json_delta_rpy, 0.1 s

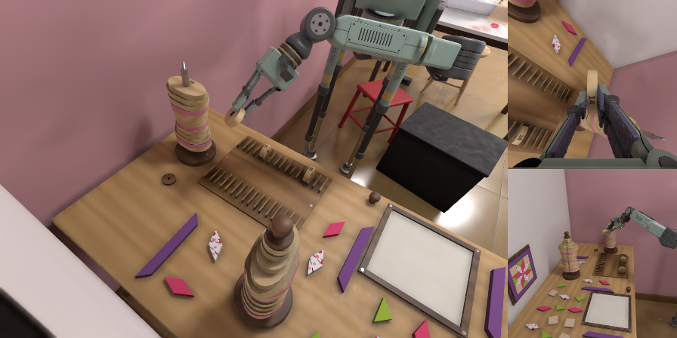R 806 -228 276, 60 -43 -67, 22 -72 66, 15. Base. Camera 1310 16 695, -61 -24 -76, -43 90 6

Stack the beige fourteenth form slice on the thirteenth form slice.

{"arm": {"position": {"x": -7.5, "y": -18.9, "z": 13.5}, "rotation": {"roll": -4.2, "pitch": -3.3, "yaw": 4.2}, "grip": 0.07}}
